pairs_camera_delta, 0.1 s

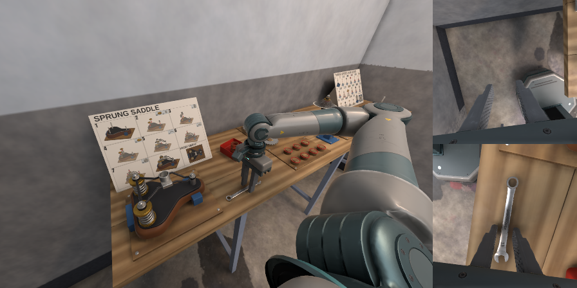R 123 164 607, 0 82 57, -55 -48 69, 30. L -521 178 274, 0 82 57, 86 -29 42, 44. Base. Head -38 35. Camera 487, 0 -82 -57

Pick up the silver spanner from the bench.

R: position x=+0 y=+4 z=+2 rotation rx=+0.1 ry=-0.1 rz=+0.2 | L: position x=+0 y=+0 z=+0 | base forward=+0 left=+0 turn_left=+0.0 | head pan=+0.1 tilt=+0.0
